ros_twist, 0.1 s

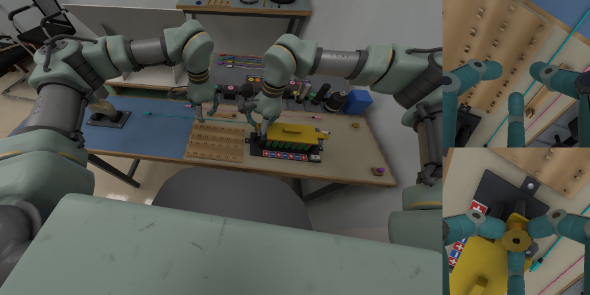R 446 -78 91, -9 2 -100, 100 2 -9, 23, tips 0 -19 131, 17 9 131, -17 9 131. L 475 132 102, 0 0 -100, 50 87 0, 33, tips 0 24 146, 21 -12 146, -22 -13 147. Base. Camera 94 10 518, 51 7 -86, 14 -99 0

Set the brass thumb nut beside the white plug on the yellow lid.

right_twist: {linear: {x: 0.000, y: 0.000, z: 0.000}, angular: {x: 0.00, y: 0.00, z: 0.00}}
right_gripper: {position: 0.024}
right_thumb: {thumb_x: 0.000, thumb_y: -0.037, thumb_z: 0.006}
right_index: {index_x: 0.061, index_y: 0.034, index_z: 0.026}
right_middle: {middle_x: -0.066, middle_y: 0.026, middle_z: 0.026}
left_twist: {linear: {x: 0.000, y: 0.000, z: 0.000}, angular: {x: 0.00, y: 0.00, z: 0.00}}
left_gripper: {position: 0.033}
left_thumb: {thumb_x: 0.000, thumb_y: 0.000, thumb_z: 0.000}
left_index: {index_x: 0.000, index_y: 0.000, index_z: 0.000}
left_middle: {middle_x: 0.000, middle_y: 0.000, middle_z: 0.000}
cmd_vel: {linear: {x: 0.000, y: 0.000}, angular: {z: 0.00}}
